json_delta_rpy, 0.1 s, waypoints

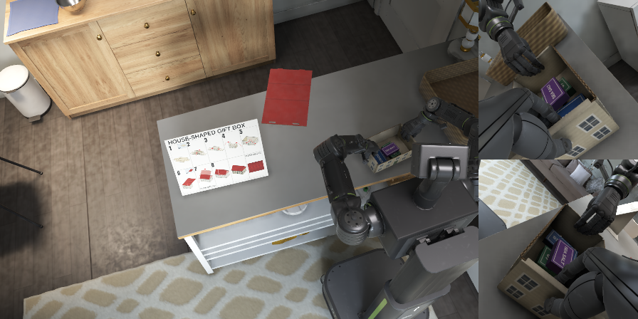R 509 -333 804, 0 0 -100, -4 100 0, 6, tips 13 30 104, 18 48 106, 4 49 106, -10 50 102, -23 50 92. L 487 -124 806, 0 0 -100, -17 99 0, 6, tips 13 -31 104, 17 -48 105, 3 -50 106, -10 -51 102, -24 -51 92. Base. Camera -323 552 2518, 51 -6 -86, -30 -95 -12

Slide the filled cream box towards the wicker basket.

{"right": {"position": {"x": 1.4, "y": -1.4, "z": 1.3}, "rotation": {"roll": 0.0, "pitch": -0.1, "yaw": -0.8}, "grip": 0.09, "thumb": {"thumb_x": -0.1, "thumb_y": -0.8, "thumb_z": 0.0}, "index": {"index_x": -0.1, "index_y": 0.5, "index_z": -0.1}, "middle": {"middle_x": 0.0, "middle_y": 0.5, "middle_z": -0.1}, "ring": {"ring_x": 0.0, "ring_y": 2.0, "ring_z": 0.0}, "little": {"little_x": -0.1, "little_y": 0.6, "little_z": -0.1}}, "left": {"position": {"x": 1.9, "y": 0.8, "z": 0.6}, "rotation": {"roll": 0.0, "pitch": 0.0, "yaw": 0.2}, "grip": 0.09, "thumb": {"thumb_x": 0.1, "thumb_y": 0.6, "thumb_z": -0.2}, "index": {"index_x": -0.1, "index_y": -0.6, "index_z": 0.1}, "middle": {"middle_x": -0.2, "middle_y": -0.7, "middle_z": -0.1}, "ring": {"ring_x": 0.0, "ring_y": -0.9, "ring_z": -0.2}, "little": {"little_x": 0.0, "little_y": -2.0, "little_z": 0.0}}, "base": {"forward": -0.1, "left": -0.2, "turn_left": -0.1}}
